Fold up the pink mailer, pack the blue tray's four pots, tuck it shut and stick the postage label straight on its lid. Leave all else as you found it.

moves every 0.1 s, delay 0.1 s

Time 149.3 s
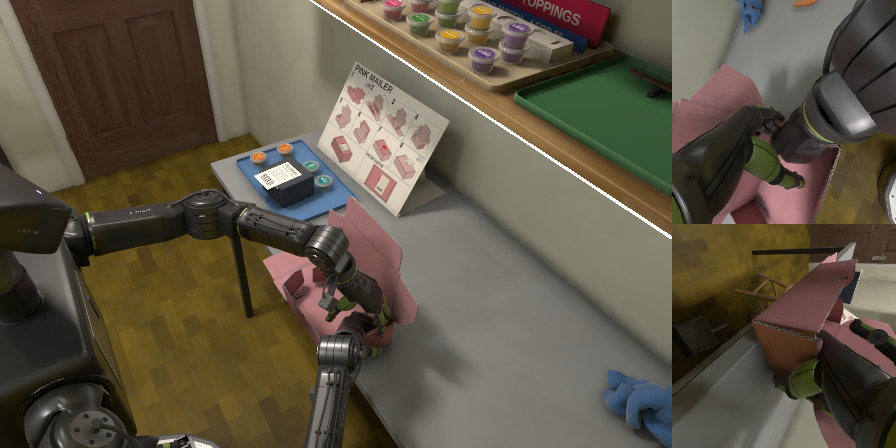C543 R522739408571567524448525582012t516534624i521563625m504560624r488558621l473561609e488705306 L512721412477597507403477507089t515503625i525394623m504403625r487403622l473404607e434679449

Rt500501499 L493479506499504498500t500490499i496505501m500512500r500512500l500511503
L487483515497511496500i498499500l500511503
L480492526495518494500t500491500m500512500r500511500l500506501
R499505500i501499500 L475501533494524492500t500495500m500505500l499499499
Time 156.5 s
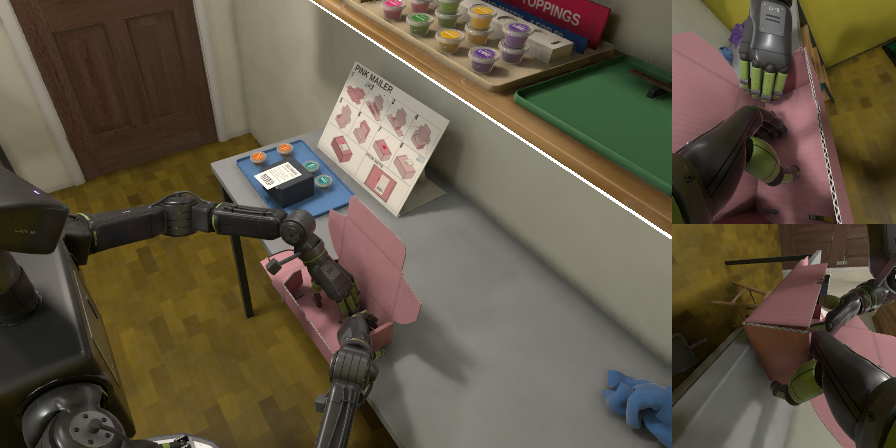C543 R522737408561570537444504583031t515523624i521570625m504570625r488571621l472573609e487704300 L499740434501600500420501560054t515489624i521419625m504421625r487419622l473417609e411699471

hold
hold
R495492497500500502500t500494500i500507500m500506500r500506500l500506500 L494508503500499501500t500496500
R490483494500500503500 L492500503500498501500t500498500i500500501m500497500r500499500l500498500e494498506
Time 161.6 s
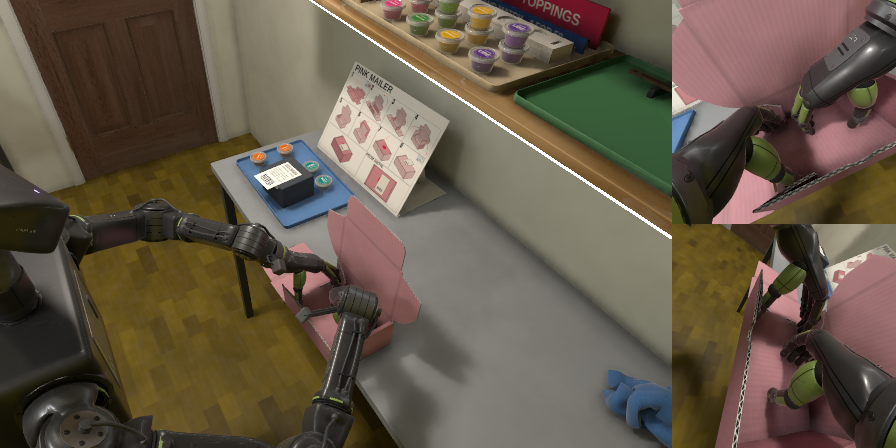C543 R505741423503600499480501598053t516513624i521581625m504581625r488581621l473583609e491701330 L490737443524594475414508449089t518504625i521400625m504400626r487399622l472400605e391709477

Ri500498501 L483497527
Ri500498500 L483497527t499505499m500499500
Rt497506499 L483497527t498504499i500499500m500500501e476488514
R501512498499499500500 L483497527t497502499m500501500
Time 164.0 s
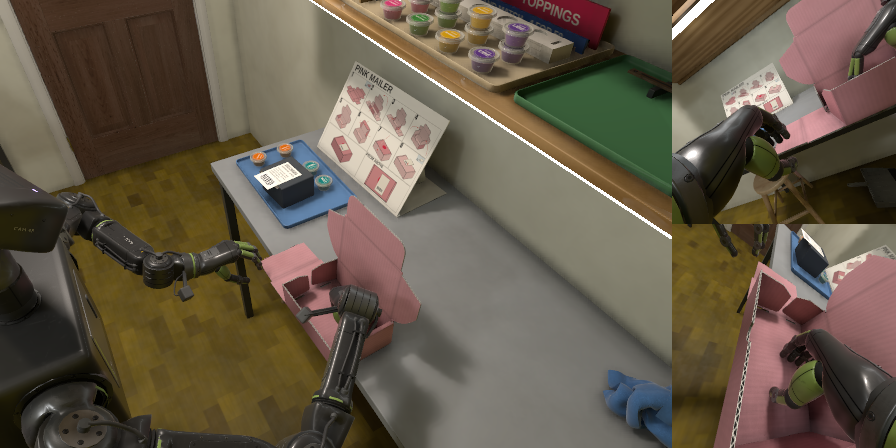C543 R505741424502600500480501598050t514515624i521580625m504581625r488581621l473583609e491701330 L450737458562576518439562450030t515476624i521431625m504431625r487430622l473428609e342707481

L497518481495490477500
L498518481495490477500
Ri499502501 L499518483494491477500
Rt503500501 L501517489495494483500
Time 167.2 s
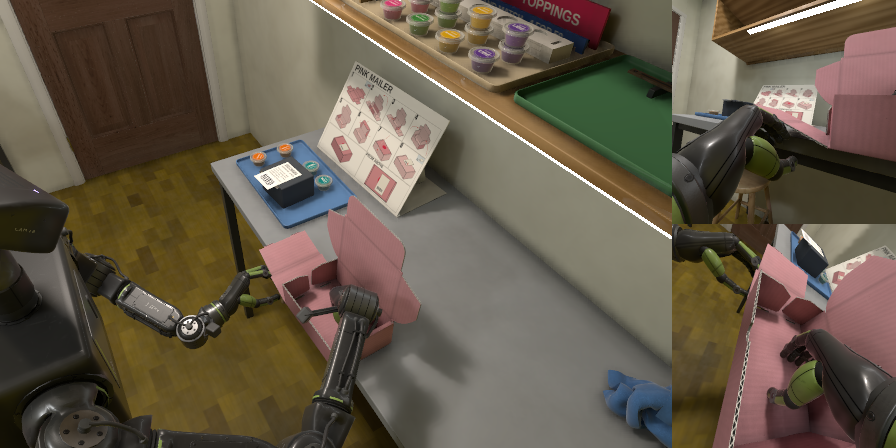C543 R505741424503600500480501598053t517512624i521580626m504581625r488581621l473583609e491701330 L464745456590533527496569428029t515476624i521432625m504431625r487430622l473428609e353735456

Rt502497501 L503484494
L503490496
hold
hold
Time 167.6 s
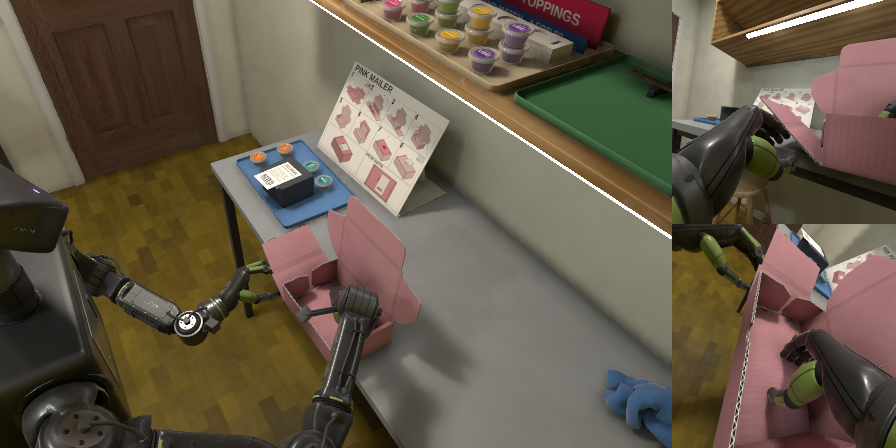C543 R505741424503600499480501598053t516513625i521580625m504581625r488581621l473583609e491700331 L465740454591533527496569428029t515476624i521431626m504431625r487430622l473428609e354735456

Rt501497500
Ri501503500 L501499499501501501500
L502495499505505505500i501498500
L504491500509510510500
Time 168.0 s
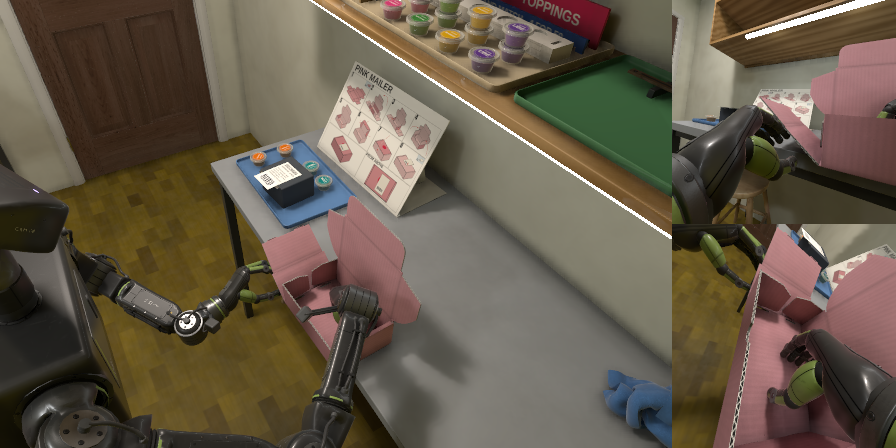C543 R505741424503600499480501598053t516513624i521581625m504581625r488581621l473583609e491701331 L465740454590534526494570429030t515476624i521431626m504431625r487430622l473428609e354735456

Rt500498500i501503501 L505489500511513512500
L506489499511514513500
L507489499511515515500e498473530
Rt499498501 L507489499511515517500i500500499e501468532
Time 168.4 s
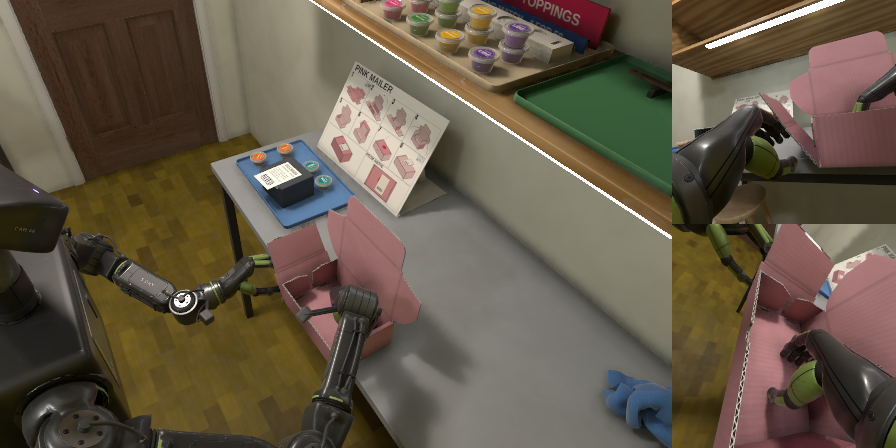C543 R505741424503600500480501598053t516513624i521580625m504581625r488581621l473583609e491701330 L467736453587547515468577445030t515476624i521430626m504431625r487430622l473428609e351727466

Rt499498501 L507489499511516518500
L507488499511516519500
L507487499513514518500
Rt498498500 L507487499516512516500
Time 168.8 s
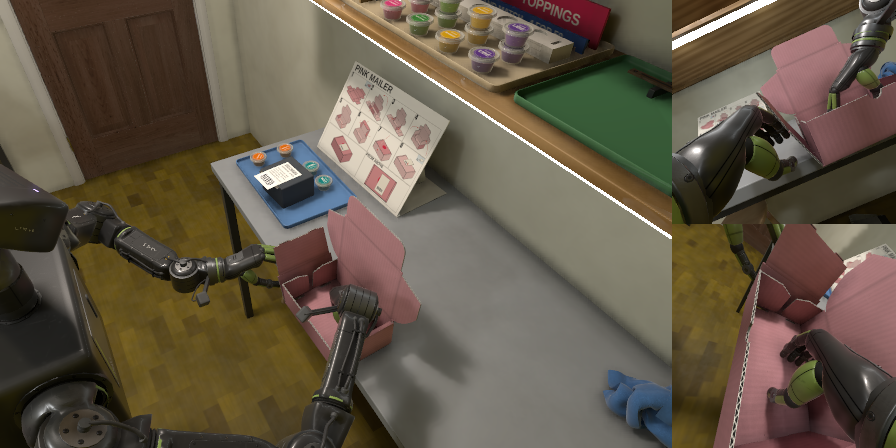C543 R505741424503600499480501598053t516513625i521580626m504581625r488581621l473583609e491700330 L469731452572569506435571473030t515476624i521431625m504431625r487430622l473428609e354710482

Rt498499500i500503500 L507487499518510514500i500499501
L506486499519509514500
L506486499519508513500
L506486499519508513500e522473511
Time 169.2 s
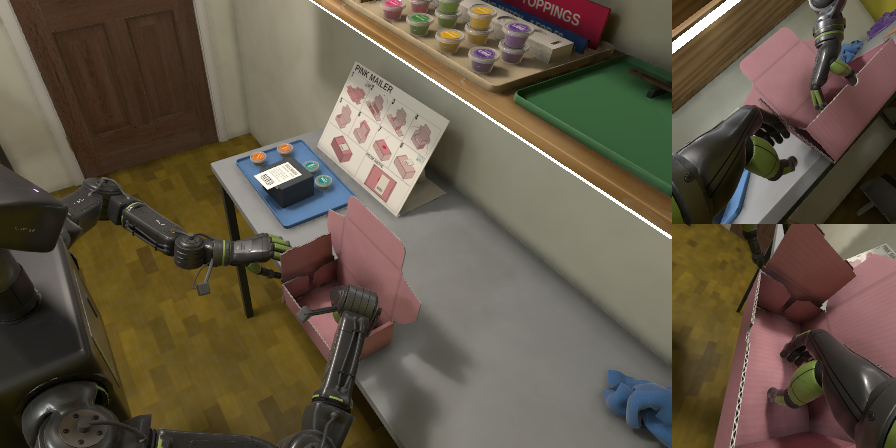C543 R505741424503600499480501598053t516513625i521580625m504581625r488581621l473583609e491700330 L471727453560578517421561498030t515476624i521430625m504431625r487430622l473428609e359701487

Rt498499499 L507486498519509513500
L508486498519510513500
Rt497499500i501503501 L510483499516514512500i500501500
Rt497500500 L512481498512517510500
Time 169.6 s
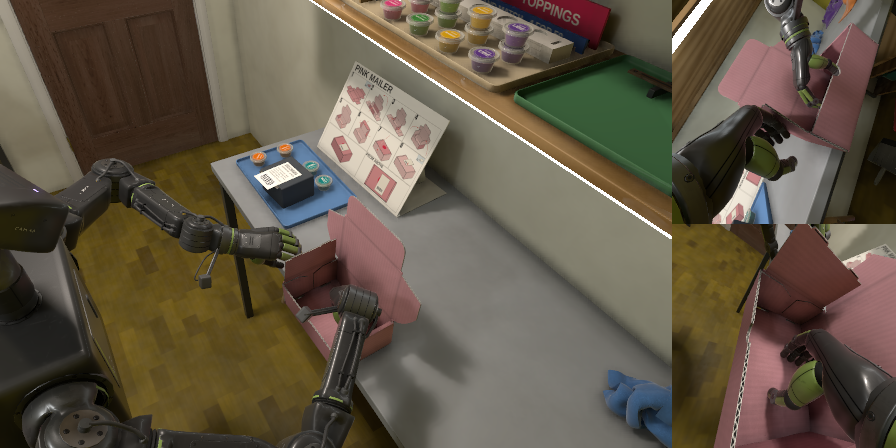C543 R505741424502600500480501598053t516512624i521580625m504581625r488581621l473583609e491701330 L474720453548582532413540530030t515476624i521431626m504431625r487430622l473428609e370687492

L515486494510518508500
L518494489510518507500i500499500
Ri502503500 L518503488511518507500
Rt497501500 L516510489512519506500
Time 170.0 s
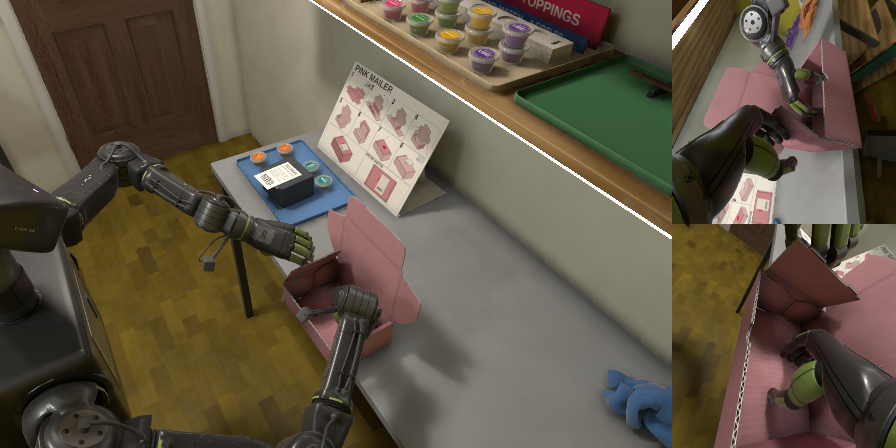C543 R505741424502600500480500598053t516512624i521580626m504581625r488581621l473583609e491701330 L481717450548582532422524557028t515476624i521434625m504431625r487430622l473428609e379677492

L513516493513519505500i500495501e519484497
L511519498514518503500i500493501
Rt496501501 L508519503514516502500
L506518507513513501500i501494501
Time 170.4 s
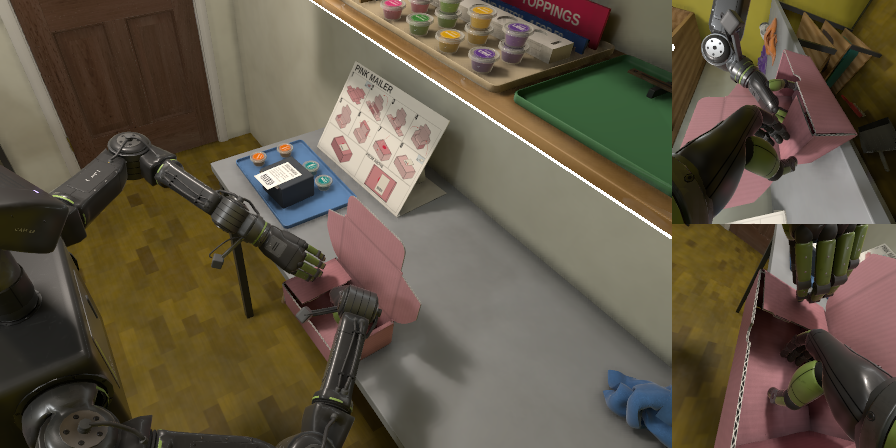C543 R505741424502600500481501598053t516513624i521581625m504581625r488581621l473583609e491701330 L485722449553578534438508578029t515476624i520432625m504431625r487430622l473428609e384672492

L507517507508508501500
Ri501501501 L508517507
Rt496500500 L508518507
L508518507i500503500
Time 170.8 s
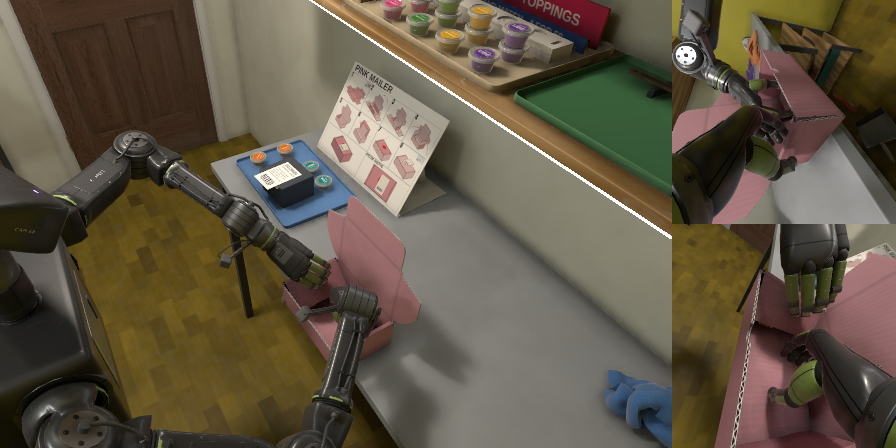C543 R505741424503600499481501598052t515513625i521581626m504581625r488581621l473583609e491701330 L489730451556575536446500584032t515476624i521426626m504431625r487430622l473428609e388672490

L508517507i500504500
L507516508t500495500i500501500m500505500r500505500l500505500
Rt496500499i500501500 L504512506
L501508503m499500500r500505500l500505500
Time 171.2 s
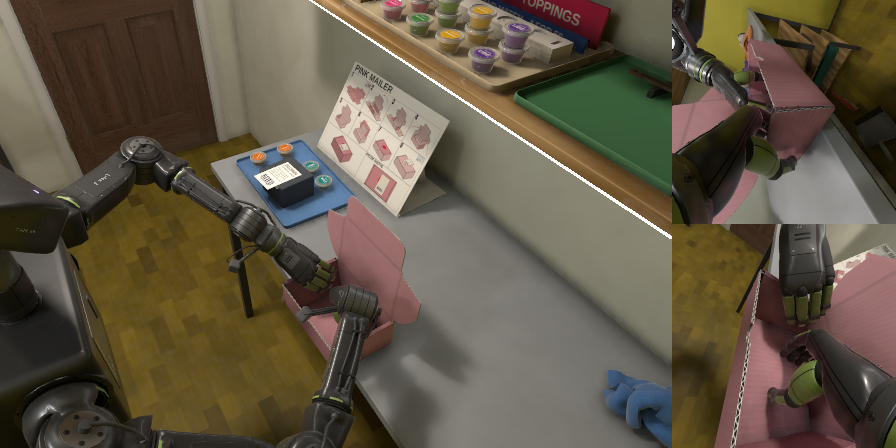C543 R505741424502600500481501598052t515513625i521581626m504581625r488581621l473583609e491701330 L492736454556575536445500584029t515473624i521427626m504433626r487433622l473430609e390674490

L499506502t500496500m500498500r500505500l500505500
Rt496501500 L499505502r500505500l500505500
Ri501500500 L499505502t500497500r501500500l500505500
L498506503t499496500r501500500l500505500
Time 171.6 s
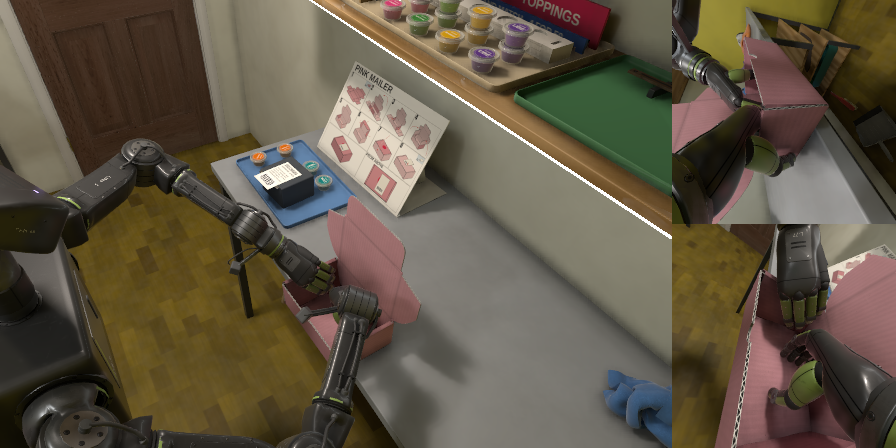C543 R505741424502600500480501598053t515513624i521581625m504581625r488581621l473583609e491701330 L492737454556575536446500584025t516469624i521426626m504430626r487437622l473437609e390675489

L498506503l500506500
Lt500498500l500506500
L499504503t501491497i500508498m500505498r500501499l500492500
Ri500499500 L499504504t503480492i500514497m500508497l501490499
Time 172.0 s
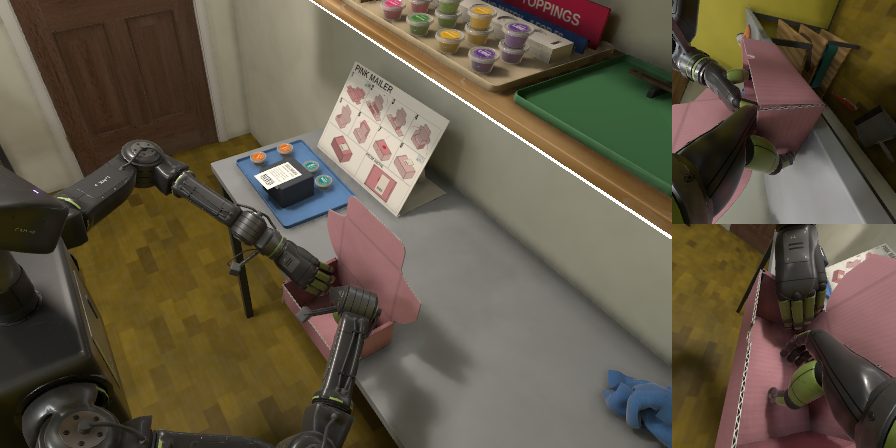C543 R505741424502600499481501598053t515513624i521581625m504581625r488581621l473583609e491701330 L492738454556574536446500584023t515466624i521426626m504430626r488434622l472441610e390676489

L498504504t504473488i500518496m500510497r500502499l500492499
Lr500505498
Rt496501500i500498501 Lt503476489l500501500
Lm501510497
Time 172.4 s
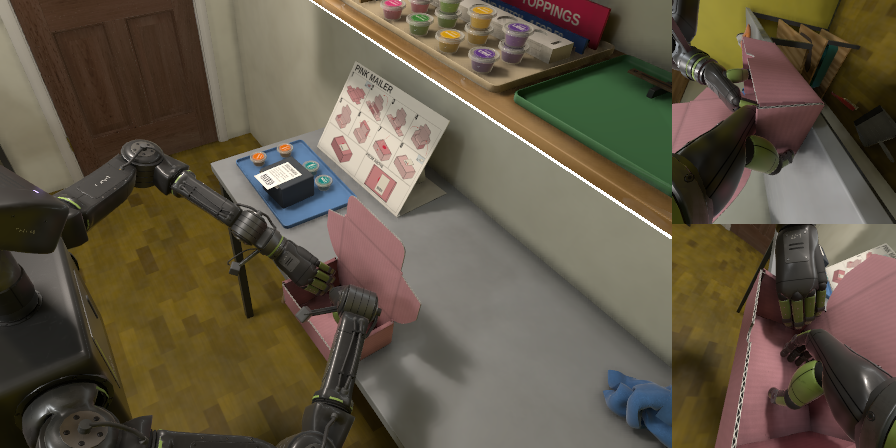C543 R505741424502600499480501598053t515513624i521581625m504581625r488581621l473583609e491701330 L491738455556574536446501584020t515464623i521427625m504430625r487435621l472433609e390676489

hold
hold
Ri501498500
Rt496502500
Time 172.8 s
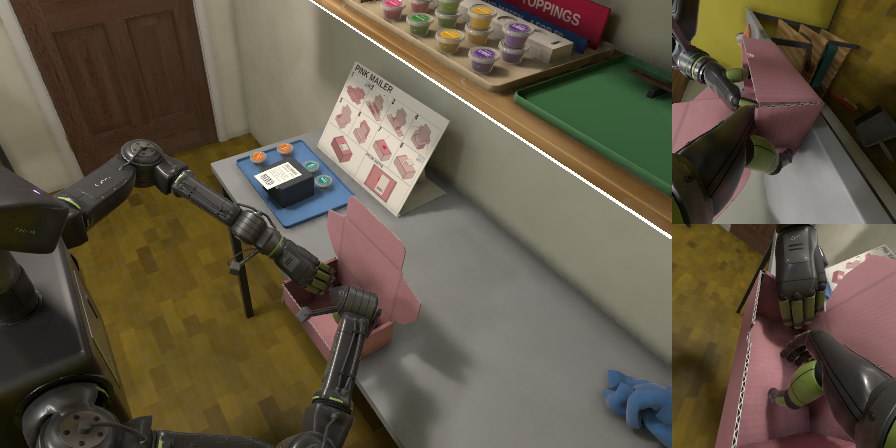C543 R505741424502600500480501598053t515513624i521581626m504581625r488581621l473583609e491701330 L491738455556574536446501584017t515463623i521429625m504432625r487435621l473434609e390676490

hold
hold
hold
hold
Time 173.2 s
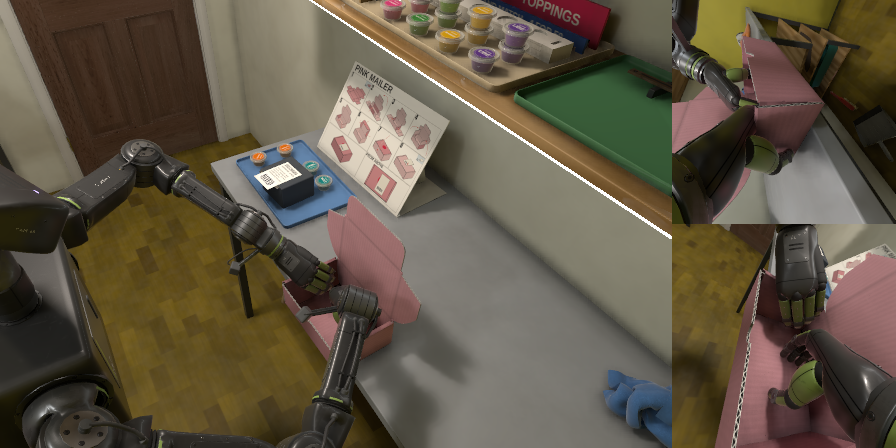C543 R505741424502600500481501598053t515513624i521581625m504581625r488581621l473583609e491701330 L491738455556575536446501584017t515462623i521429625m504432625r487435621l473434609e390676490

L498503502498500499500
L498501502496500498500
Rt496503500 L498500502495499497500
Ri500497500 L498499503494499496500
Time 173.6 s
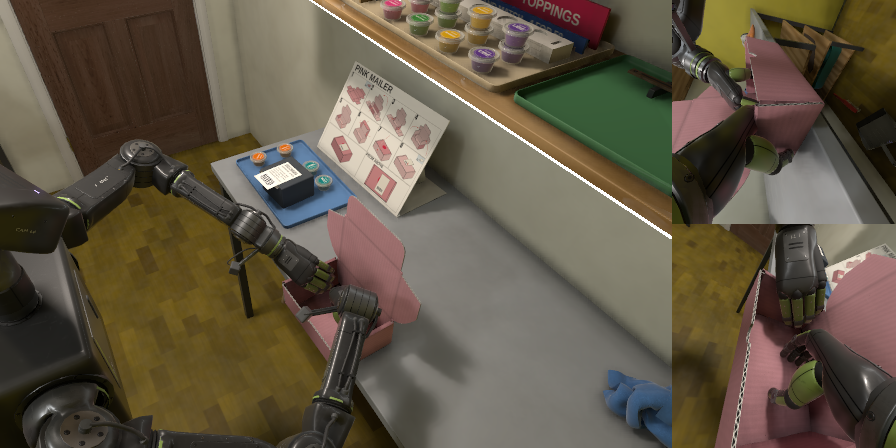C543 R505741424502600500481501598053t515513624i521581625m504581625r488581621l473583609e491701330 L491738455558575533445506584016t515463623i522431625m504433625r487435621l473434609e388677490

L498498503494500496500
L498497502494500496500
L499497502496501496500t504478490i499511496r501505499
L499498502498501497500t504476490i499512496m500509497l500501500
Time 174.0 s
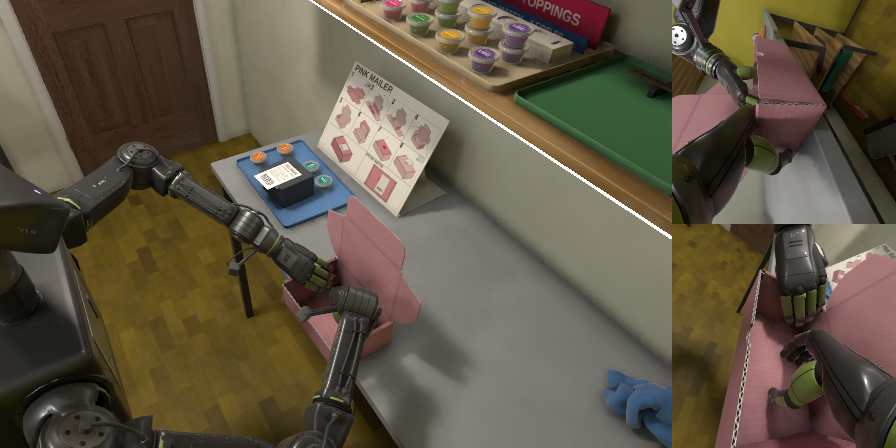C543 R505741424502600499480501598053t515513624i521581625m504581625r488581621l473583609e491701330 L491738455560575528445514582015t515463623i522433625m505433625r487434621l473434609e386678490

hold
hold
hold
L499498502i499511497r500507498l500501500
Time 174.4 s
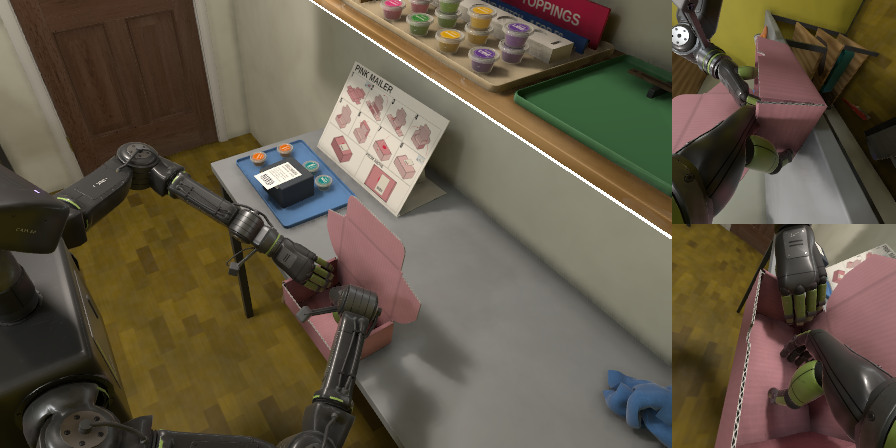C543 R505741424502600499480501598053t515513624i521581625m504581625r488581621l473583609e491701330 L491738455560575528445514582014t515462623i521433624m505433625r488434622l473435609e386679490

L499498501500501501500t502488496i499505499m500504499r500503499
Ri500496501 L500499500502501506500t500501500i501500500m500501500r501500500l500499500
Rt496504500 L501500500504502510500t500502500i500498500m500498500r500498500l500497500e521467495
R501512496 L501501500505501512500t500503500i500497500m500497500r500496500l500496500
